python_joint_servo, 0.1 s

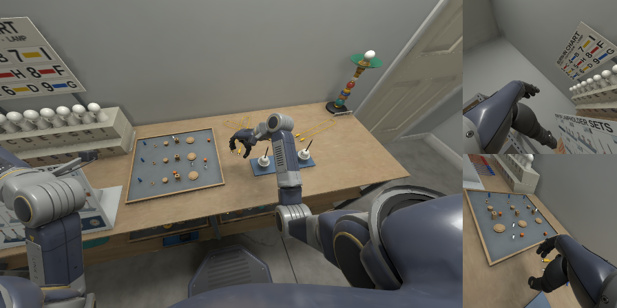R joints 6 26 0 87 32 -89 -31, 523 -133 140, -10 17 -98, 81 59 2, 51, tips 15 14 125, 23 80 126, 7 79 126, -10 40 66, -22 39 59. L joints 82 28 -72 134 -39 -82 33, 398 458 392, 34 71 -62, -45 -46 -77, 96, tips 15 12 123, 21 -106 124, 4 -106 125, -13 -107 122, -28 -104 102. Torso joints 609. Base. Head -11 54. Camera 105 -14 711, 58 -12 -81, -20 -98 0
right.servo_j([0.097, 0.454, 0.005, 1.526, 0.559, -1.554, -0.549])
right.gripper.move(0.051)
right.move_thumb(0.015, 0.014, 0.125)
right.move_index(0.023, 0.080, 0.126)
right.move_middle(0.007, 0.079, 0.126)
right.move_ring(-0.010, 0.040, 0.066)
right.move_little(-0.022, 0.039, 0.059)
left.servo_j([1.425, 0.487, -1.264, 2.345, -0.684, -1.438, 0.584])
left.gripper.move(0.096)
left.move_thumb(0.015, 0.012, 0.123)
left.move_index(0.021, -0.106, 0.124)
left.move_middle(0.004, -0.106, 0.125)
left.move_ring(-0.013, -0.107, 0.122)
left.move_little(-0.028, -0.104, 0.102)
torso.move(0.609)
base.move(0.000, 0.000, 0.000)
head.move(-0.197, 0.936)

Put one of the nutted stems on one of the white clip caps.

right.servo_j([0.034, 0.469, -0.049, 1.440, 0.566, -1.477, -0.634])
right.gripper.move(0.032)
right.move_thumb(0.015, 0.023, 0.125)
right.move_index(0.023, 0.068, 0.126)
right.move_middle(0.007, 0.066, 0.126)
right.move_ring(-0.010, 0.040, 0.065)
right.move_little(-0.021, 0.039, 0.059)
